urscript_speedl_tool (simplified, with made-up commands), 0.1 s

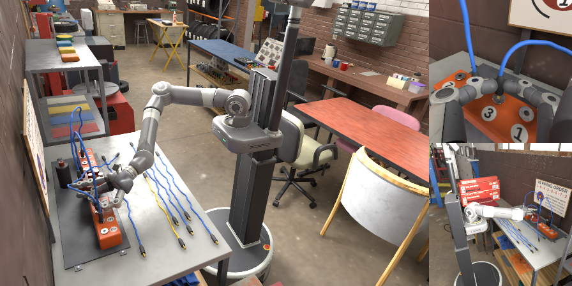R -398 803 853, -51 25 -83, -85 -1 52, 7, tips 0 -17 157, 30 126 156, 0 14 159, -30 125 156. Base. Camera 904, 4 50 87, 100 -7 0

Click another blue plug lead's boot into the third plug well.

speedl(in_tool([-0.011, 0.002, -0.005, 0.00, 0.00, 0.00]), a=5)
rq_move(255)
set_thumb([0.000, 0.000, 0.000])
set_index([0.000, 0.000, 0.000])
set_middle([0.000, 0.000, 0.000])
set_ring([0.000, 0.000, 0.000])
set_base([0.000, 0.000, 0.00])
